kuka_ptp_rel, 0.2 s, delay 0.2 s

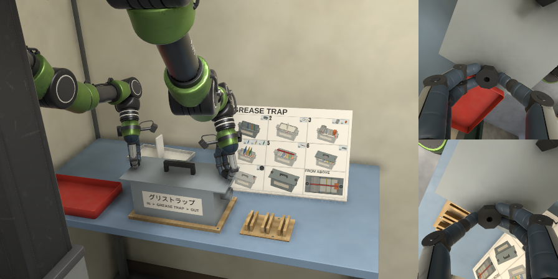R joints -11 36 39 -18 -107 -31, 604 -148 160, 4 5 -100, 75 66 7, 22, tips 0 -20 144, 12 19 146, -12 19 146. L joints -3 35 42 18 -108 32, 601 168 162, 5 4 -100, -88 -47 -7, 23, tips 0 20 144, 12 -20 146, -12 -20 146. Torso joints 831. Base. Camera -532 -537 831, 85 33 -42, 33 -94 -6

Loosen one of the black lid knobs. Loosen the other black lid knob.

R: PTP_REL {A1 -0.43, A2 -5.08, A3 8.23, A4 -3.42, A5 11.07, A6 -20.93}
R: GRIP(7.5)
L: PTP_REL {A1 0.59, A2 -4.83, A3 7.78, A4 3.68, A5 11.12, A6 20.78}
L: GRIP(8.0)
SET_base({forward 0.3, left -0.1, turn_left -0.02})
